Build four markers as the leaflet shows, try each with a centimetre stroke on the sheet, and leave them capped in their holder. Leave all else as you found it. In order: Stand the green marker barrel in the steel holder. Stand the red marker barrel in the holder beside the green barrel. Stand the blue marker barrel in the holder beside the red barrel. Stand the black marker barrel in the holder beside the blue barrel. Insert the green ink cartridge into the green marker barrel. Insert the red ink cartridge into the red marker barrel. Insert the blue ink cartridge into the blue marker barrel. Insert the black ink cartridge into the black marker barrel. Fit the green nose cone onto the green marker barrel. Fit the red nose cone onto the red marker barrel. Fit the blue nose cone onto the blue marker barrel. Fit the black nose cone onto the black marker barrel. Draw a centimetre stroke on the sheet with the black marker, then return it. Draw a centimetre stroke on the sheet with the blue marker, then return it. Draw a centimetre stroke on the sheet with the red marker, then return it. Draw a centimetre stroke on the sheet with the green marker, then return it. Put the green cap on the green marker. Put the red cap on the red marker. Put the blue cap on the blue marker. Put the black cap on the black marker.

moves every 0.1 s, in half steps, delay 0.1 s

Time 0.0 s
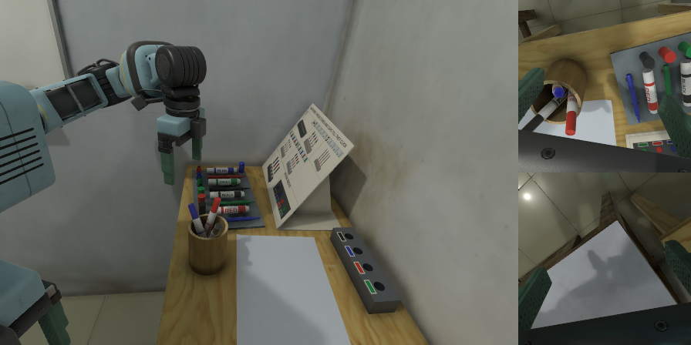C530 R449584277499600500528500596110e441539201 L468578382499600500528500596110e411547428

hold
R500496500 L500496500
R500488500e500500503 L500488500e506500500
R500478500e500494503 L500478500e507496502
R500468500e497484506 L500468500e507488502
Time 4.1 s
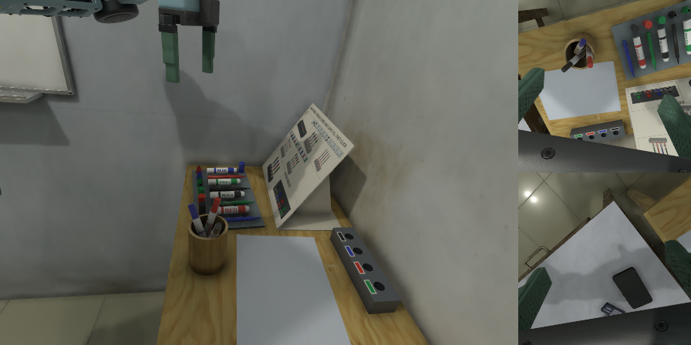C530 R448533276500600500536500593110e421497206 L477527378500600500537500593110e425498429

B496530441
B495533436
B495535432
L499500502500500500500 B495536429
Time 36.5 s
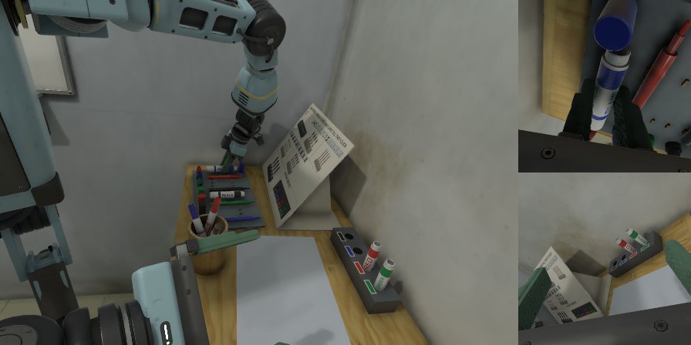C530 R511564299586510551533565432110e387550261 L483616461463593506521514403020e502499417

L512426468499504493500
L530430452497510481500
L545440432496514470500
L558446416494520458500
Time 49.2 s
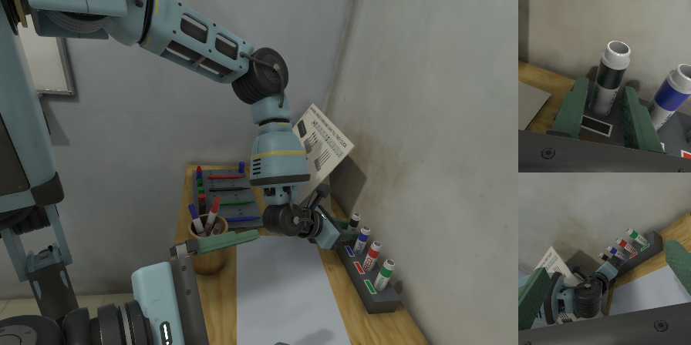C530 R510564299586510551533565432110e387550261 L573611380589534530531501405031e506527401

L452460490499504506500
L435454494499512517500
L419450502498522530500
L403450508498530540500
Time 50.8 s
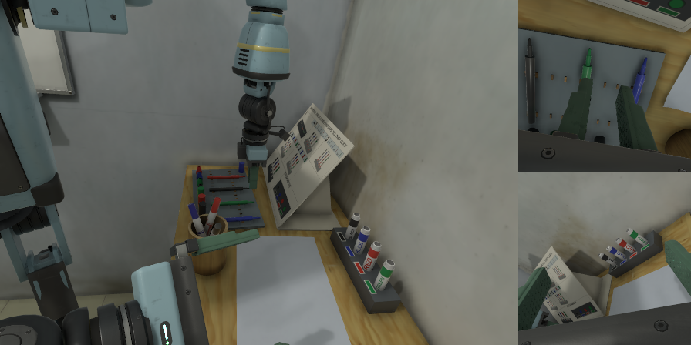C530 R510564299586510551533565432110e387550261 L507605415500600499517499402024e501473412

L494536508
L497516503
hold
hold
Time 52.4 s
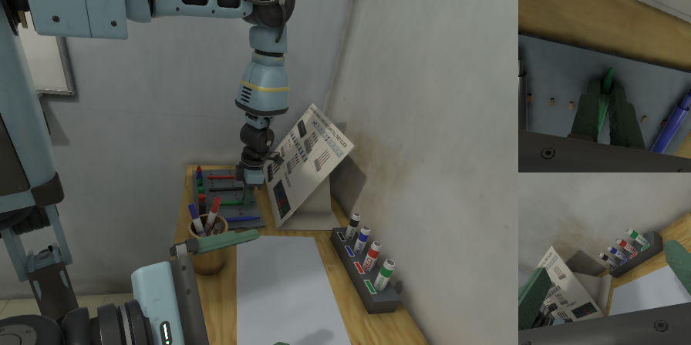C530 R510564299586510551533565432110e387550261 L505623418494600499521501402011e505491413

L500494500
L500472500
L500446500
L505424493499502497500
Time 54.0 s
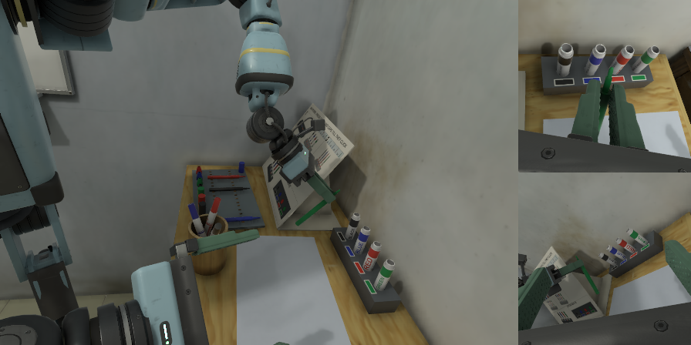C530 R510564299586510551533565432110e387550261 L556580367580552471473488404010e498485421

L589446399491522440500
L583450405492520444500
L571460417493518451500
L550484441495512467500
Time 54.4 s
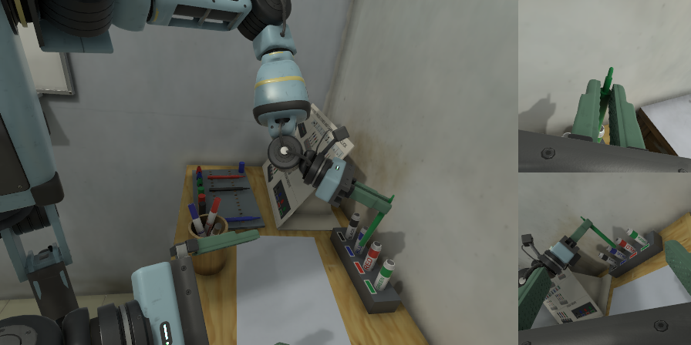C530 R510564299586510551533565432110e387550261 L572570349589519458457496410010e504496415

L528508464497506481500
L512514483500502491500
hold
hold
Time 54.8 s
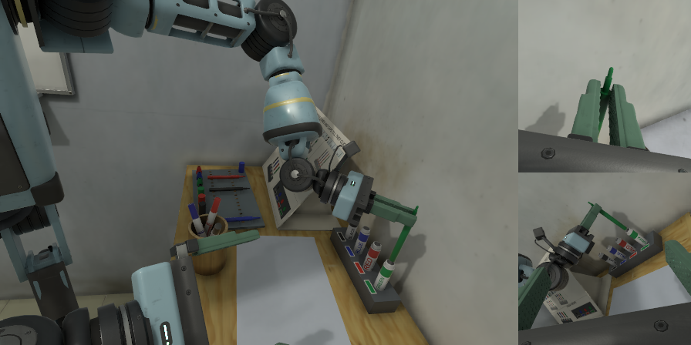C530 R510564299586510551533565432110e387550261 L577570342588506454453500411010e507505409

hold
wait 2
L502506501
L502510501
L500512500
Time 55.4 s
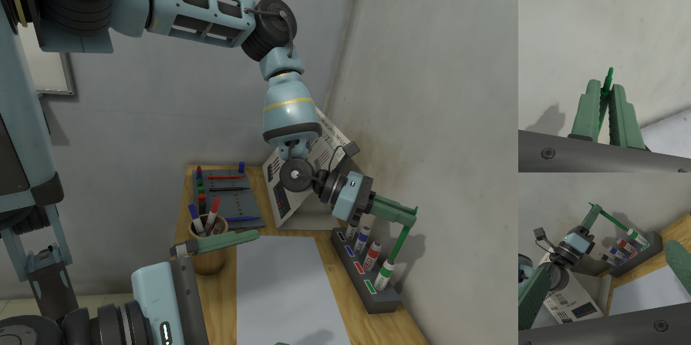C530 R510564299586510551533565432110e387550261 L578571342588506454453500411010e507506408

L500512500
L500514500
L500518500
L500534500
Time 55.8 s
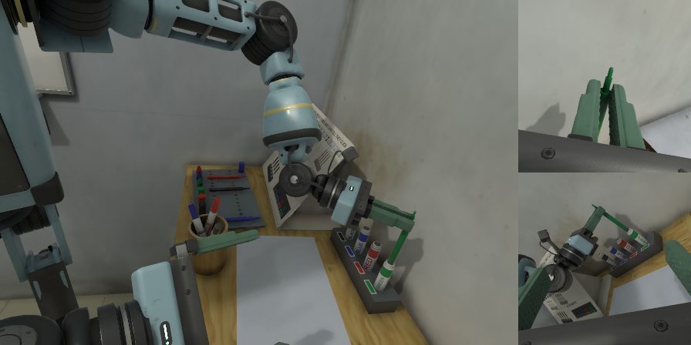C530 R510564299586510551533565432110e387550261 L578574342588506454453500411010e508508407

L500554500
L500572500
L500580500e507558459
L500570500
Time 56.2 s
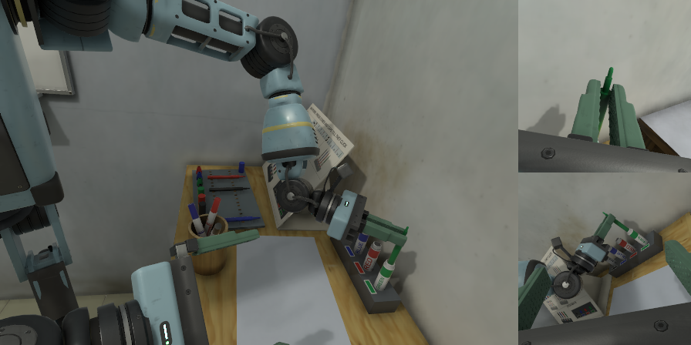C530 R510564299586510551533565432110e387550261 L578584342588506453453500412010e509515403

L500548500
L499524502500500500500
hold
hold
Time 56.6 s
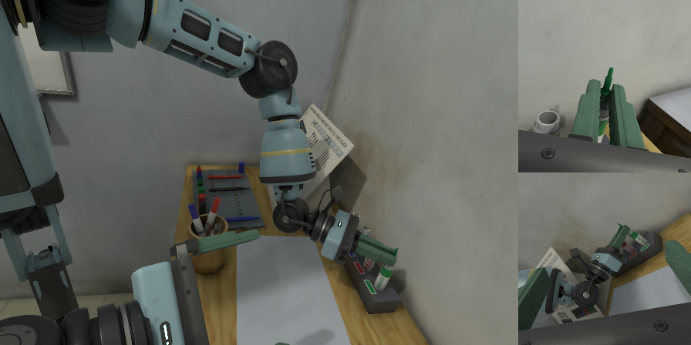C530 R510564299586510551533565432110e387550261 L577596342588506453453500412010e509523397

hold
L500500500500500500514
hold
hold
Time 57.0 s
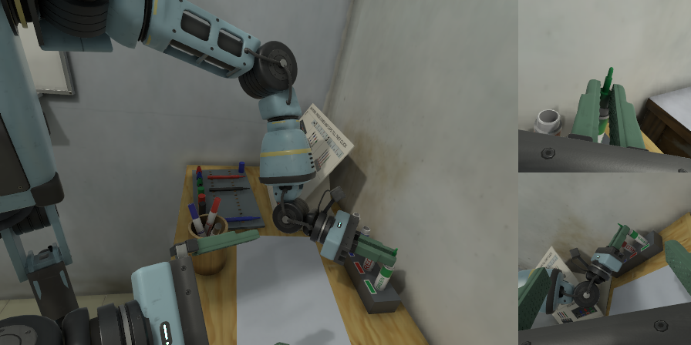C530 R510564299586510551533565432110e387550261 L577596342588506453453500412024e509523397

hold
L497498501
L480486511
L458474526499500502500
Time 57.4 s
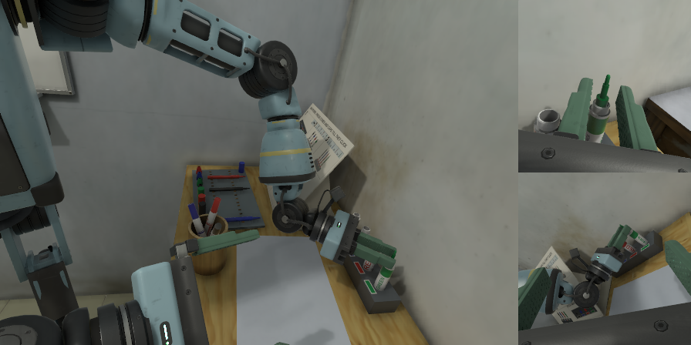C530 R511564299586510551533565432110e387550261 L576595343588506453453500412024e509522398

L439470545503504508500
L427472562505510513500
L419474576507514518500
L412476586508514521500
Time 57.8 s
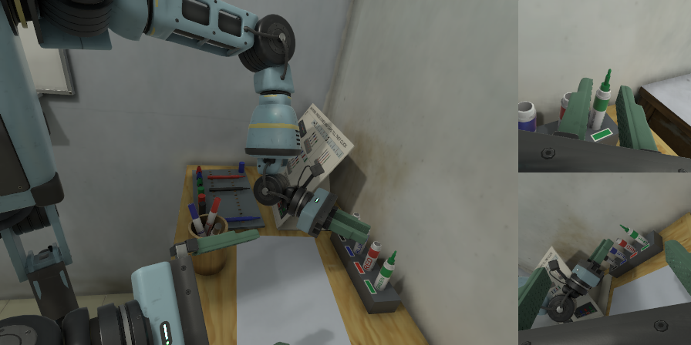C530 R510564299586510551533565432110e387550261 L563589353585514450449499414024e507512407

L410476592508514523500
L407476593509514524500
L410482596510512526500e469416532
L413488600509506530500
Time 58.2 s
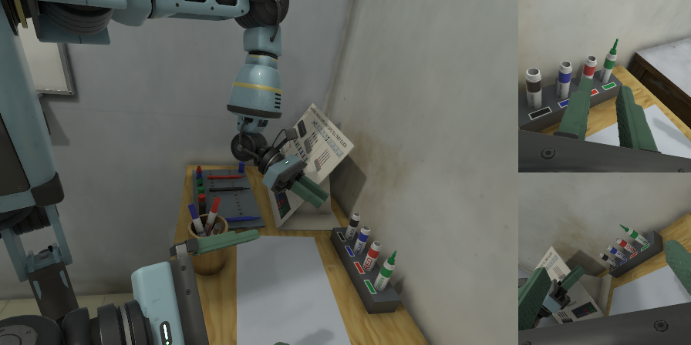C530 R510564299586510551533565432110e387550261 L544583373577531444442495419024e502493417

L416498608509498534500
L420508614512492538500
L425518618512484542500
L430526620514478548500
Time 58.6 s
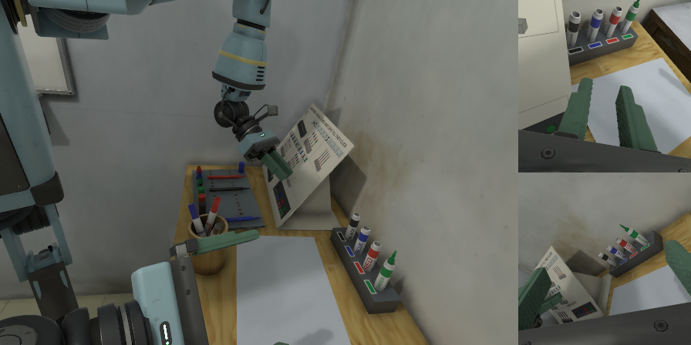C530 R510564299586510551533565432110e387550261 L526583396567554449447487416024e497478420

L437534621515470550500
L442540623519464552500e499484493
L446546620519460552500e502496494
L449546617519458552500
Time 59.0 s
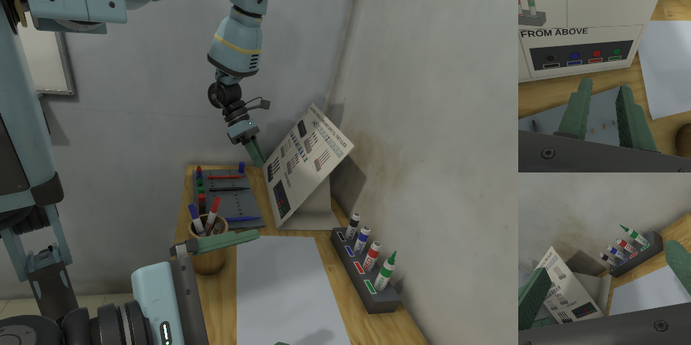C530 R510564299586510551533565432110e387550261 L512591422551581471475482405024e496473418

L447548617521458553500
L449548613522458551500
L455554598518464543500
L463558580515472535500
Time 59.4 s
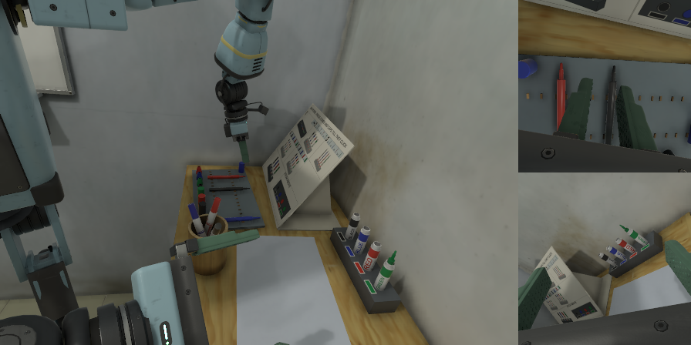C530 R510564299586510551533565432110e387550261 L501601446523597496510493401024e499477416

L477558549510482522500
L491550520505492509500
L498532504
hold
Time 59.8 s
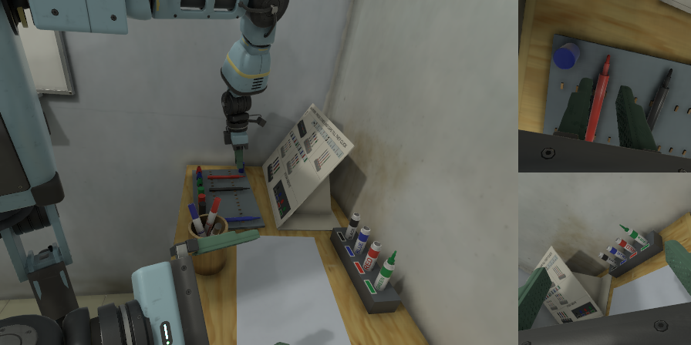C530 R510564299586510551533565432110e387550261 L497612455510599503521501402024e502489417

hold
hold
L500518500
L500534500
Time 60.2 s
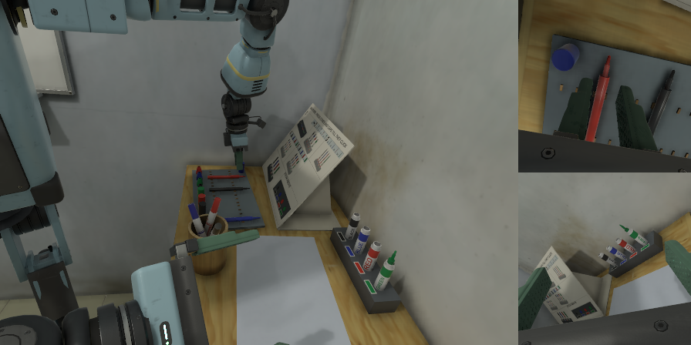C530 R510564299586510551533565432110e387550261 L497612455510599503521501402024e502490417

L500538500
L500532500
L500526500
L500520500
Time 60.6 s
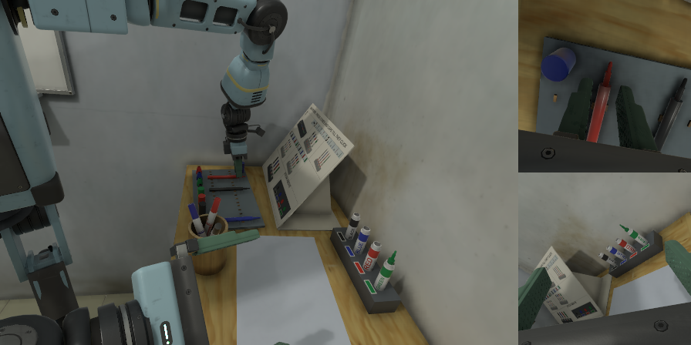C530 R510564299586510551533565432110e387550261 L497620455510599503521501402024e502498417

L500512500
L500506500500500500476
L500504500
hold
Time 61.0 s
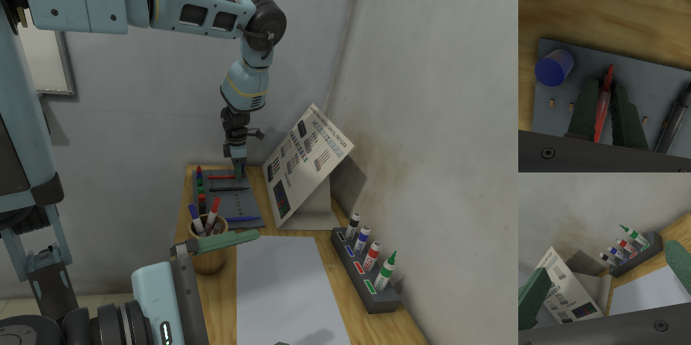C530 R510564299586510551533565432110e387550261 L497623455510599503521501402011e502501417

hold
L500496500
L500474500
L503448499
L504426495499500497500
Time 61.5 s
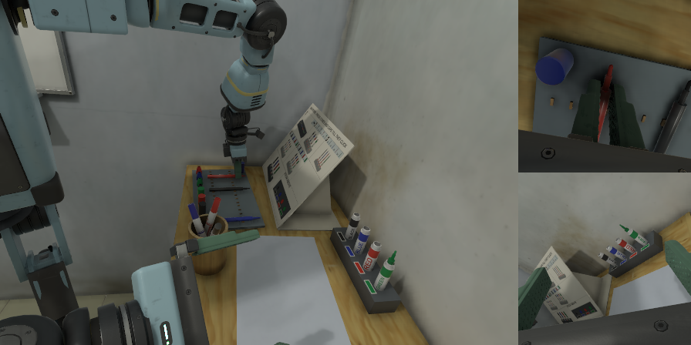C530 R510564299586510551533565432110e387550261 L497620455510599503521501402010e502499417

L513418486499502493500e489412500
L534422462497506481500e482410501
L555434439493510471500
L572440420493514460500
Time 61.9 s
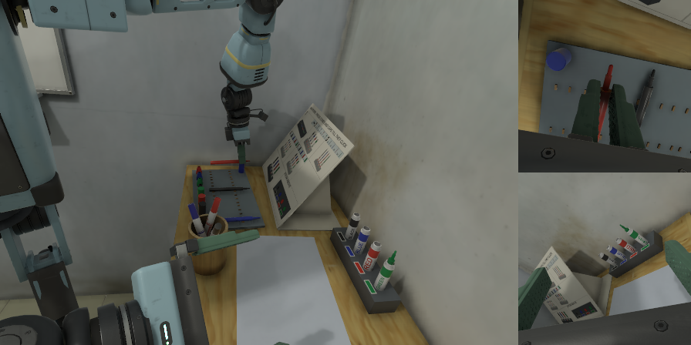C530 R510564299586510551533565432110e387550261 L502602449520598501518498402010e499477416

L584442408492518453500
L588442403494518449500
L586444402493518451500
L587448400493518451500
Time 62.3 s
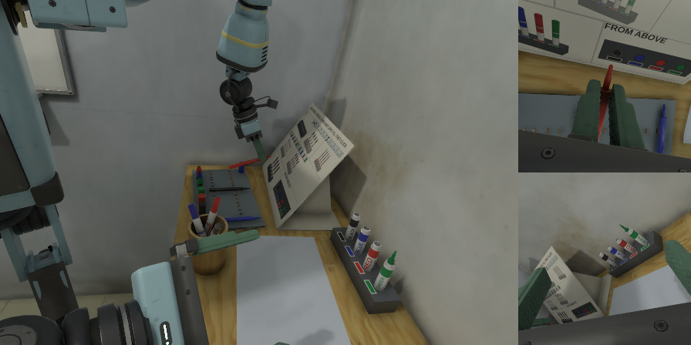C530 R510564299586510551533565432110e387550261 L518591432547588494505490401010e496469416

L586450398491518450500
L584456397493516451500
L582458396493516451500
L582462392493518451500
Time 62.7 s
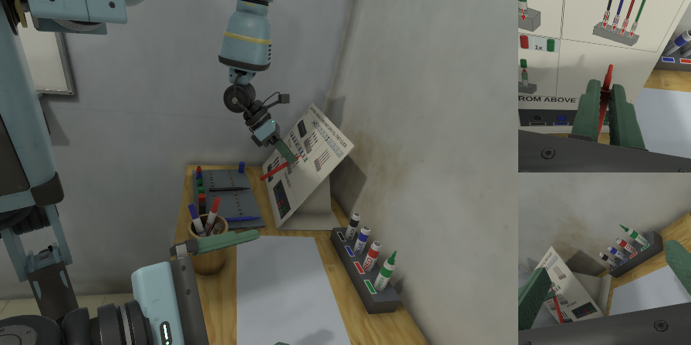C530 R510564299586510551533565432110e387550261 L536581411574565482488486402010e495468417

L579466393492518453500
L580470391492516453500
L577472392494516454500
L576476391493516456500
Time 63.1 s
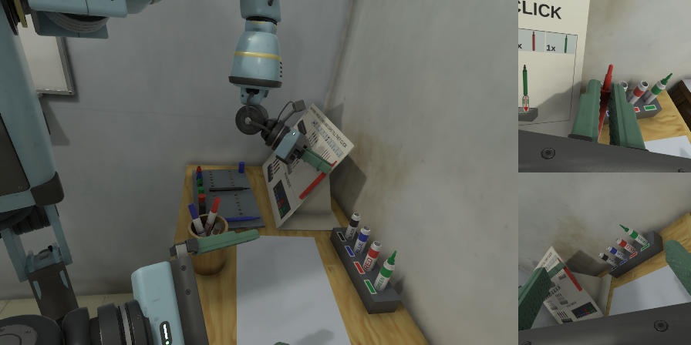C530 R510564299586510551533565432110e387550261 L554573387588535469471489405010e499478417

L573478392493516456500
L568480399494514458500
L558486412494512463500
L540504437496510474500
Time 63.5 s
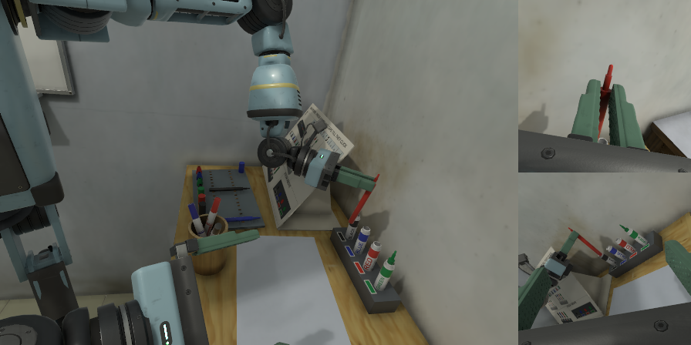C530 R510564299586510551533565432110e387550261 L571568362590500457457497410010e505500412

L522518464499506487500
L508516486500502496500
hold
hold
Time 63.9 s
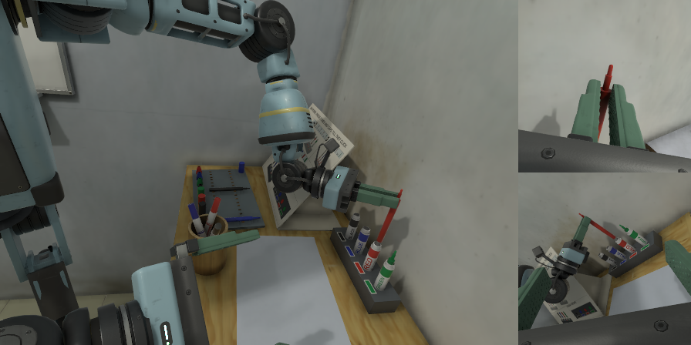C530 R510564299586510551533565432110e387550261 L576570355588491454454500411010e507507410

L500502500
L500504500
L499506502
L497510501
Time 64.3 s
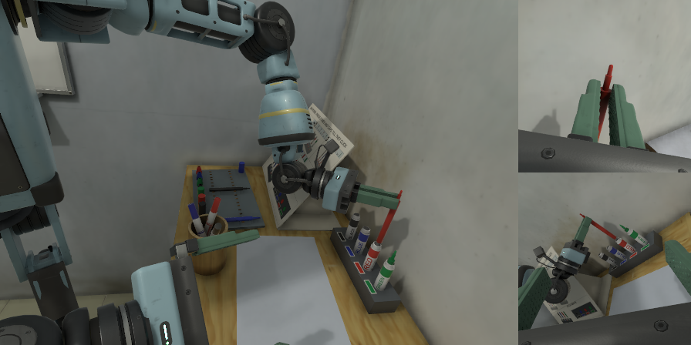C530 R510564299586510551533565432110e387550261 L576571355588491454454500411010e507507409

L497512501499500497500
L500514500
L500514500
L500518500
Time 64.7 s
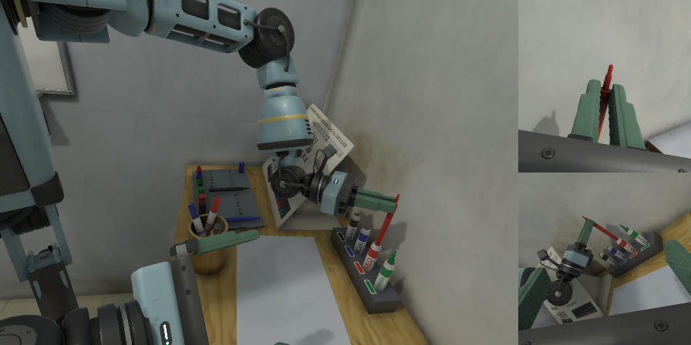C530 R510564299586510551533565432110e387550261 L576573355588490454454500411010e507510409

L500534500
L500552500
L500570500
L500580500
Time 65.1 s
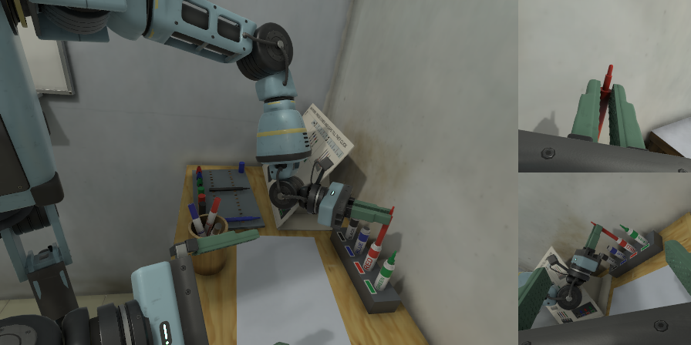C530 R510564299586510551533565432110e387550261 L576582355588489454453500412010e507516406

L498570499e494558469
L500548500e495538476
L501522498
L500510500501500503500
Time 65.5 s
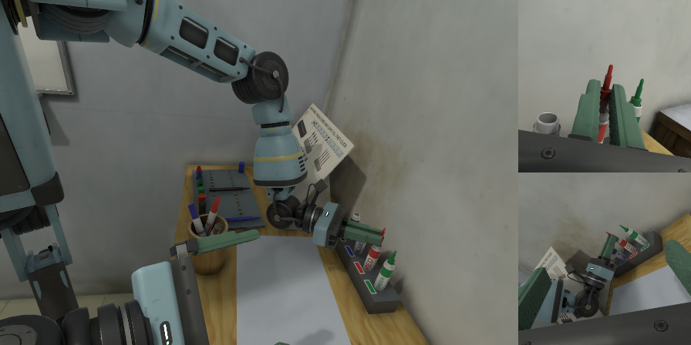C530 R510564299586510551533565432110e387550261 L575595355588490454453500412010e505529400

hold
hold
L498500499500500500514
hold
